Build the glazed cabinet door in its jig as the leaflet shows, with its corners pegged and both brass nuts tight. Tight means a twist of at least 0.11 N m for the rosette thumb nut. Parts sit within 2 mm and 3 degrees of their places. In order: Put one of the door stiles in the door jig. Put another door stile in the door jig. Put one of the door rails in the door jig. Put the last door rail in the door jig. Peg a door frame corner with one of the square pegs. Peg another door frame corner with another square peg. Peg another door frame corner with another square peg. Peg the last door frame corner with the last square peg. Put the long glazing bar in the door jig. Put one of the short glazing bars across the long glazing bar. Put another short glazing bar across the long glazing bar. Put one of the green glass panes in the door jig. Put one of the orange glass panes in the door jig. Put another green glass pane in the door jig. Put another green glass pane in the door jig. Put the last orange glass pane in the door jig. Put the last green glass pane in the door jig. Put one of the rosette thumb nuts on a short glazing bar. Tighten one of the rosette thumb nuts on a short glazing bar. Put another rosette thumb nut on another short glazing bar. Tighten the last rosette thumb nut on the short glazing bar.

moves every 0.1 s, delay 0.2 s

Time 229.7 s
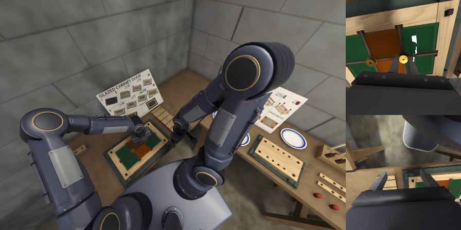C554 R510661320499600500429500430091e539533300 L451686328499600501597500523023e404576293

L500502499500547501500
L500502499500533501500
L501502499500522500500
L501501499500515500500
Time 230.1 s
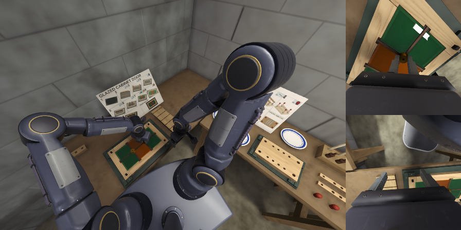C554 R510661320499600501429500430091e539533300 L451686328499600501594501467023e400580292

L501501499500508500500
hold
hold
L500499499500500500500
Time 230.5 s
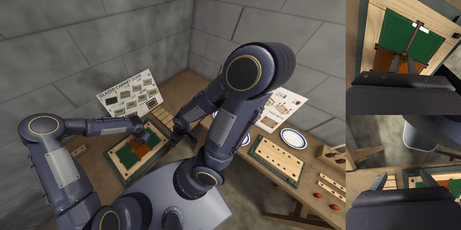C554 R510661320499600500429500430091e539533300 L451686328499600500589501455023e400580292

hold
hold
hold
L500499499500500500512
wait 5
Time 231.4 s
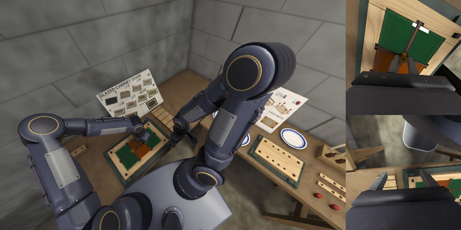C554 R510661320499600501429500430091e539533300 L451686328499600500589501455035e400580292

hold
L501497499
L501494499500501500500
L501490499
L500486499500500500540
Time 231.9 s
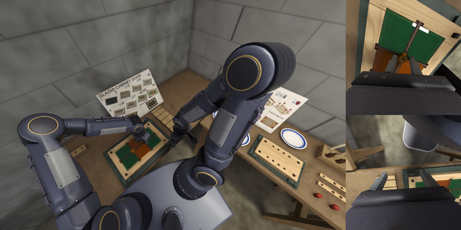C554 R510661320499600500429500430091e539533300 L451684328499600500589501454035e400580292

L499479497501495500540
L497472494500488500540
L493468488500478500540
L489467484500468500540
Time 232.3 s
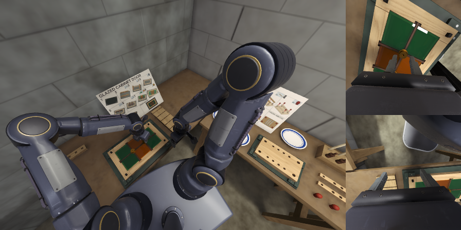C554 R510661320499600500429500430091e539533300 L451676327499600501592501462037e399574288

L486467480500462500529
L485469478500461500500
L486474478500470500500
L487479480499481500500
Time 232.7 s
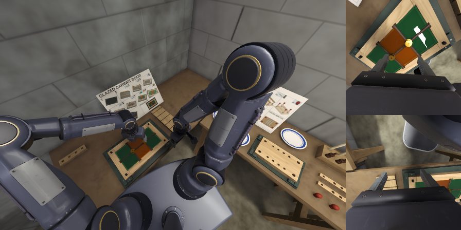C554 R510661320499600500429500430091e539533300 L445661319499600501598501517081e398560275

L491487487499492500500
hold
L500499499500500500500
hold
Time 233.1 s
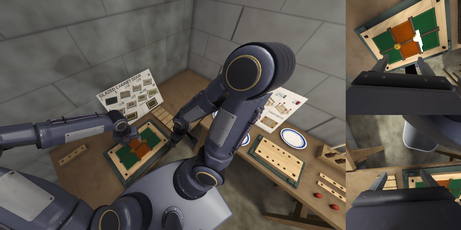C554 R510661320499600500429500430091e539533300 L441657315499600500596501529081e398555267

hold
hold
hold
hold
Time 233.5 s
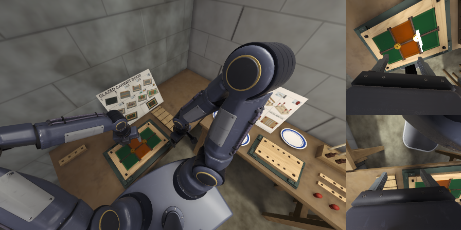C554 R510661320499600501429500430091e539533300 L442657315499600500596501529081e398555267

hold
hold
hold
hold
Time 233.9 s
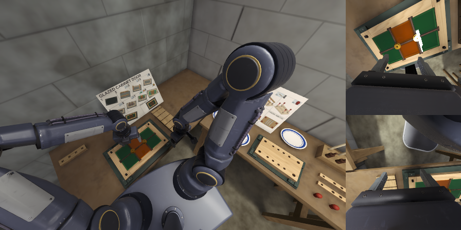C554 R510661320499600501429500430091e539533300 L442657315499600500596501529081e398555267

done
